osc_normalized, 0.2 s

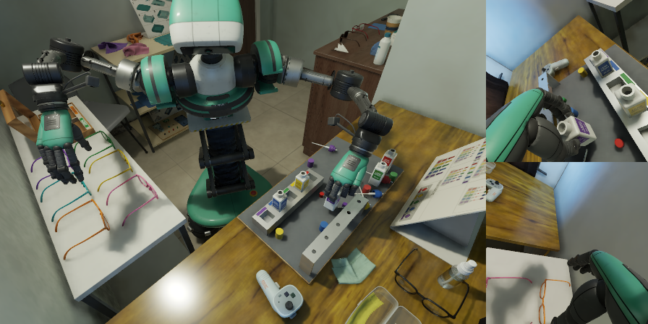R 444 -398 277, 0 0 -100, 100 0 0, 96, tips 15 -12 123, 21 106 124, 4 106 125, -13 107 122, -28 104 102. L 593 272 114, -1 1 -100, -59 81 1, 29, tips 15 -22 124, 24 -66 125, 6 -66 125, -10 -40 64, -21 -39 58. Base. Camera 987 -66 706, -70 12 -70, 22 97 -5

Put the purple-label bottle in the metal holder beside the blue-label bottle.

[0.000, 0.000, 0.000, 0.000, 0.000, 0.000, -1.00, 0.000, 0.000, 0.000, 0.000, 0.000, 0.000, 0.000, 0.000, 0.000, 0.000, 0.000, 0.000, 0.000, 0.000, 0.000, -0.001, -0.057, 0.348, -0.001, 0.000, 0.197, 0.70, 0.001, -0.009, -0.002, -0.002, 0.010, -0.003, 0.000, 0.008, -0.007, 0.000, -0.003, -0.011, 0.000, -0.004, -0.011, 0.000, 0.000, 0.000]
